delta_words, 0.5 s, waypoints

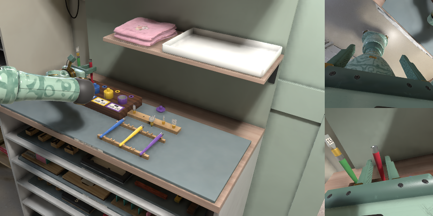R -302 624 1357, 52 9 85, 85 0 -52, 30. L -672 396 1066, 0 100 0, 99 0 -11, 110. Base. Camera 1609, 2 52 85, 100 -5 0

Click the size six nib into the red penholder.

R left 5 up 5 near 8 tipaway 0 L near 1 B500500500
